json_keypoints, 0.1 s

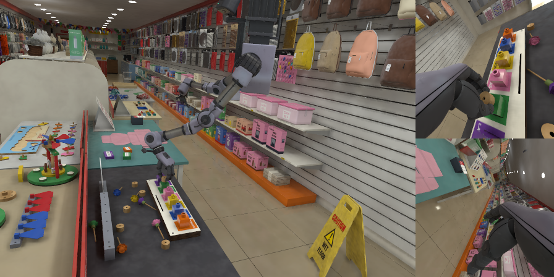R 541 -698 329, -35 -46 -82, 62 -77 16, 96, tips 15 -12 123, 26 105 124, 5 106 125, -16 106 122, -40 102 103. L 419 331 102, 1 4 -100, 94 -35 0, 26, tips 15 -25 124, 22 -65 125, 5 -67 125, -12 -43 56, -28 -40 51. Base. Camera 52 1654 745, 11 -95 -28, -99 -14 8
{"right": {"points": [583.7, -643.5, 426.6, 505.5, -653.7, 319.2, 577.4, -742.8, 338.0], "thumb": [15.0, -12.0, 123.1], "index": [25.9, 105.4, 124.4], "middle": [5.0, 106.3, 125.3], "ring": [-16.1, 106.2, 121.7], "little": [-39.7, 102.0, 103.2]}, "left": {"points": [417.4, 325.6, 221.6, 440.2, 322.5, 101.7, 397.1, 338.5, 101.9], "thumb": [14.9, -24.6, 124.5], "index": [22.0, -64.8, 125.2], "middle": [5.0, -66.5, 125.5], "ring": [-11.8, -43.2, 55.7], "little": [-27.7, -40.0, 50.7]}, "base": [0.0, 0.0, 0.000]}

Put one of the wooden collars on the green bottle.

{"right": {"points": [583.7, -643.4, 426.7, 505.6, -653.7, 319.2, 577.5, -742.8, 338.0]}, "left": {"points": [418.4, 328.1, 220.7, 433.9, 324.7, 100.8, 405.2, 336.5, 100.7], "thumb": [15.9, -37.6, 121.5], "index": [22.1, -59.8, 124.2], "middle": [5.0, -58.5, 122.5], "ring": [-11.7, -43.3, 55.6], "little": [-27.4, -39.7, 51.2]}}
